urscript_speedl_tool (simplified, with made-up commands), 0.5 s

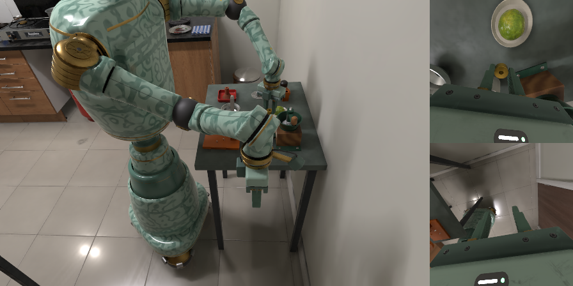R 61 554 415, 1 100 -2, -10 -2 -99, 46. L 190 718 993, 0 100 0, 76 0 -65, 28. Base. Camera 1546, -5 67 74, 100 8 0

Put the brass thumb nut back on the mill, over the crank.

right: speedl(in_tool([0.000, 0.000, 0.000, 0.00, 0.00, 0.00]), a=5)
right: rq_move(148)
left: speedl(in_tool([-0.048, 0.096, -0.174, -0.01, 0.00, -0.30]), a=5)
left: rq_move(255)
set_base([0.000, 0.000, 0.000])
